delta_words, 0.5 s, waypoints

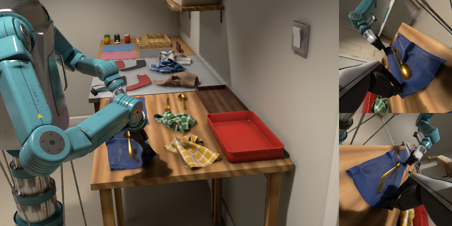R -92 554 1097, 37 93 7, -19 0 98, 0, tips 15 40 125, 16 54 126, 7 45 63. L -159 559 1341, 35 93 14, -38 0 93, 0, tips 15 -39 125, 17 -53 126, 7 -45 63. Base. Camera 603, -1 37 93, 100 3 0

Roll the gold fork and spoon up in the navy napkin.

R left 16 up 5 near 4 tipaway 2 tipright 12t503522491i504478490m500500500 L left 10 up 3 tipaway 4 cw 2 tipright 11 open 1t502476490i503523490m500500500
